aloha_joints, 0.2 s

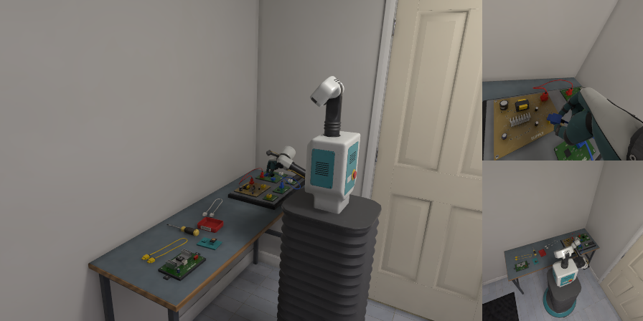R joints 7 30 112 2 -76 59, 497 -408 152, 32 8 -94, 68 -71 17, 7, tips 15 32 124, 17 61 125, 7 45 63, -10 42 56, -22 42 51. Torso joints 375. Base. Camera -448 1356 888, 52 -80 -31, -84 -55 1
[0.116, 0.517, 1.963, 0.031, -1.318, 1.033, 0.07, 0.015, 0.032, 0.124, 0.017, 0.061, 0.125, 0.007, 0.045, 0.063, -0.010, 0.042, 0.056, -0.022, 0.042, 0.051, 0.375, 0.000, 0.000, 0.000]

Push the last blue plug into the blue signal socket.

[0.168, 0.592, 1.982, 0.188, -1.387, 0.869, 0.00, 0.017, 0.047, 0.119, 0.018, 0.047, 0.120, 0.007, 0.045, 0.063, -0.010, 0.041, 0.057, -0.021, 0.041, 0.051, 0.375, 0.000, 0.000, 0.000]
